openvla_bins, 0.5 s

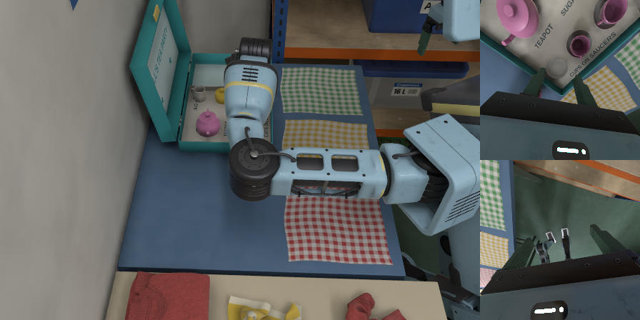R 547 -317 1326, 0 66 75, 90 -32 28, 110. L 30 -111 1252, -2 62 78, 90 -33 29, 55. Base. Camera 948, 0 -66 -75

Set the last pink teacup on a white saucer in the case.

128 128 128 128 128 128 255 126 182 88 128 103 96 128 128 128 128
